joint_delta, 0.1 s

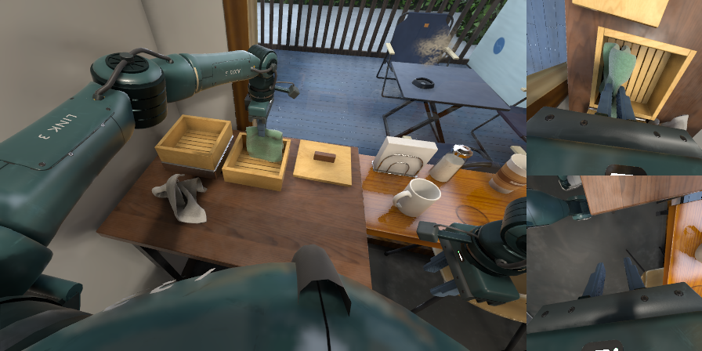R joints 73 79 -93 136 -106 79 -33, 293 -290 91, -1 1 -100, 100 1 -1, 34. L joints 91 9 -106 41 -80 77 -61, 639 126 128, 7 1 -100, -100 4 -7, 10. Torso joints 410. Base. Head 11 49. Camera 106 15 535, 65 13 -75, 20 -98 0

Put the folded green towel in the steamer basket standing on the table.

R497500505500501502499500 L525576445688471409615496 T499 B500500500 E500500
